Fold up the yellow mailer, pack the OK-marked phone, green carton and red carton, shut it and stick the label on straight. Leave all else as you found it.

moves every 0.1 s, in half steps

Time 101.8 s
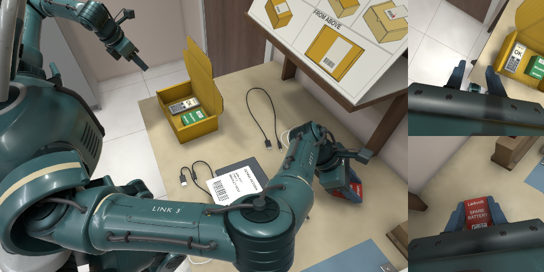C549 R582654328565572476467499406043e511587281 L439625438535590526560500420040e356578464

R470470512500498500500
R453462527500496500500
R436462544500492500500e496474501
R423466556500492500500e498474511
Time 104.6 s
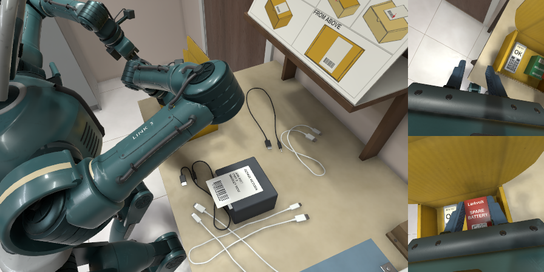C549 R484636400563572528541500409043e498571333 L439625438535590526560500420040e356578464

hold
R500500500
R500506500
R503530501
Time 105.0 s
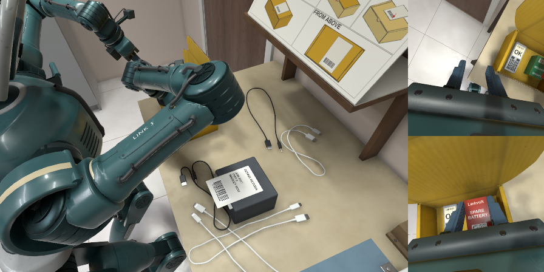C549 R484637400563572528541500409043e498571333 L439625438535590526560500420040e356578464

R505554502
R503550501
R500532500500498500512
R500516500e499502503
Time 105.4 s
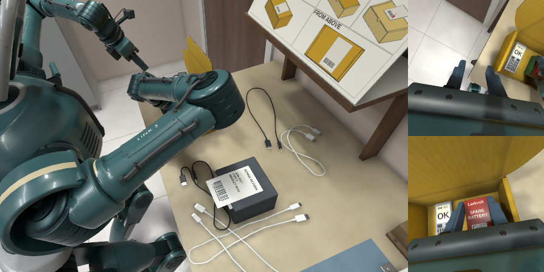C549 R485647400563572528541500409048e498577336 L439625438535590526560500420040e356578464

hold
hold
hold
hold
R500484500
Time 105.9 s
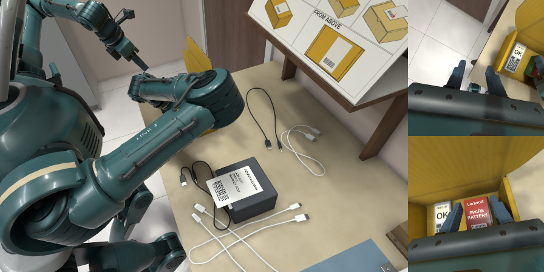C549 R485647400563572528542499409055e498576336 L439625438535590526560500420040e356578464

R499468498
R495448498
R492436495498496501494
R491444493494486502500
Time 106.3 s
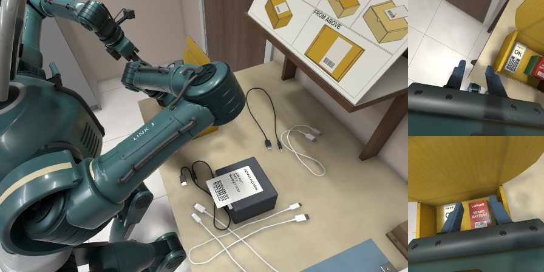C549 R483635400562573529544499410049e498571333 L439625438535590526560500420040e356578464

R493460492491476504492
R493472492489470504500e512476459
R493476492490470506497
R495482493491476505500
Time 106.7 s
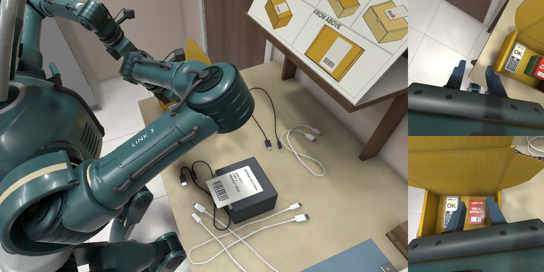C549 R482629398552577536562495421040e500566324 L439625438535590526560500420040e356578464

R496488495493482503500
R497492497496488501500
R499496498498496501500
hold
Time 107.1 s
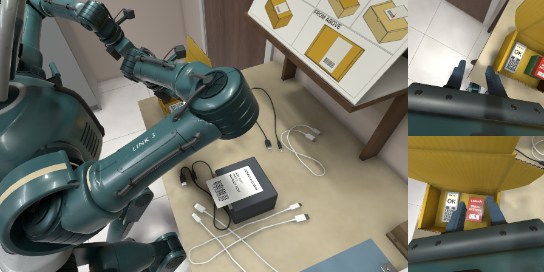C549 R482628397549579537567493426040e502566321 L439625438535590526560500420040e356578464

hold
hold
B496504497
B490511492
B483518487
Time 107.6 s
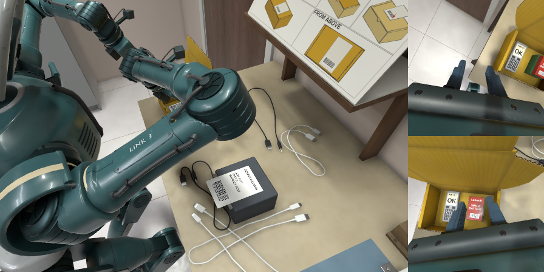C549 R480628397549579537566494425040e499566320 L437625438535590525559500419040e355578465

B478524483
B473529479
B470533477
B469534476
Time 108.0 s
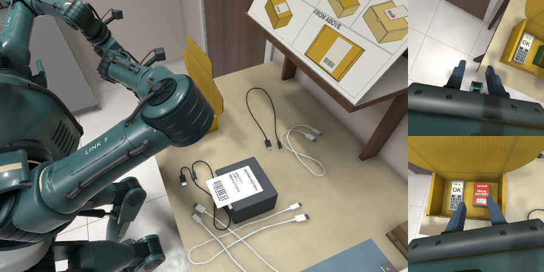C549 R467628396551579534562494422040e482566318 L427625439536590523554500416040e347578471

B469534476
B471531478
B475527480
B480522484
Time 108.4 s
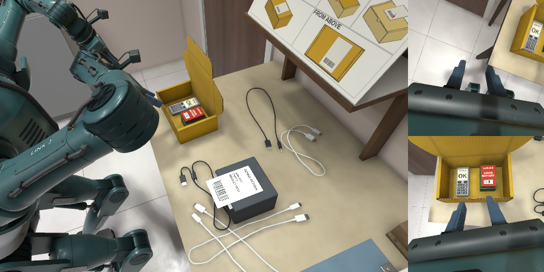C549 R453628395553579530556493418040e462566317 L416624441538590521548500412040e338578479

B486516489
B492509494
hold
hold
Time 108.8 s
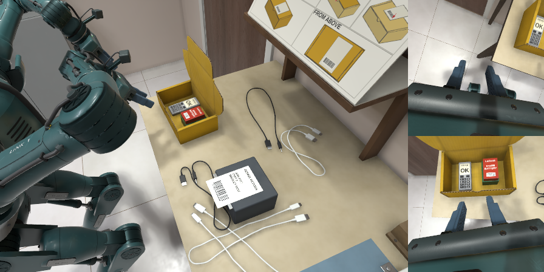C549 R448628395554579529554493416040e456566317 L412625442539590520546500411040e335578482

hold
hold
hold
R506498500498496501500 L506498500500506500500
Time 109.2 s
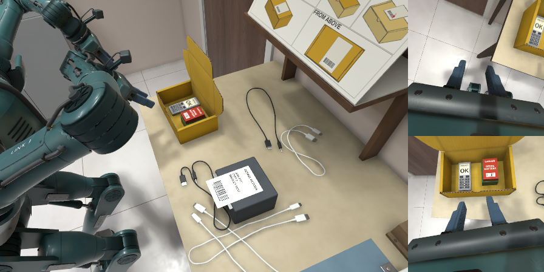C549 R449628395554579529555493417040e456566317 L413625442538590520546500411040e335578481

R513496499496490501500 L517494500501512502500
R523492498494484502500 L529490502501520504500
R531488497493478505500 L539488500500526504500
R536486494491472505500 L545486500500532504500
